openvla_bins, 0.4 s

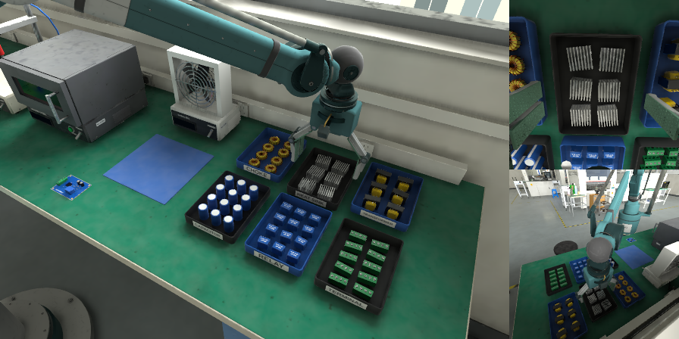R 201 -10 999, -1 75 67, 87 34 -37, 164. Camera 721, 0 -74 -67

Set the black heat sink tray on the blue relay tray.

129 128 131 128 128 128 255
